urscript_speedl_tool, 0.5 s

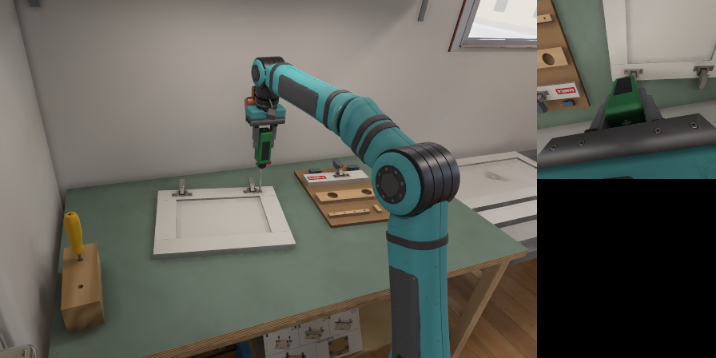R 25 496 1062, 0 100 1, -92 1 -38, 42. Base. Camera 1512, 4 50 86, 100 -8 0

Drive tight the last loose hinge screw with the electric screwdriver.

speedl(in_tool([0.000, 0.001, 0.005, 0.00, 0.00, 0.00]), a=5)
rq_move(181)
set_base([0.000, 0.000, 0.000])
